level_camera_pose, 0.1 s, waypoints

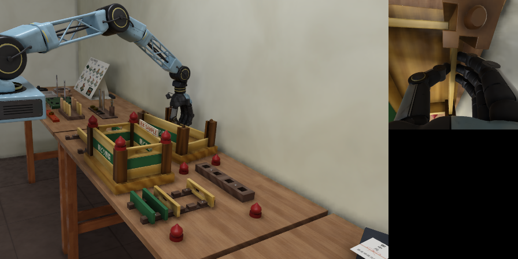R -31 549 1841, 8 99 8, 69 -11 71, 7, tips 0 -16 175, 30 14 178, 0 14 178, -30 14 178. Base. Camera 648, 2 30 95, 100 -7 0
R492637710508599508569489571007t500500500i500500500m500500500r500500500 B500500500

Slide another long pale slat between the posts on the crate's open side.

R493642710508599509569488571000t500502499i500499499m500499499r500499499 B500500501
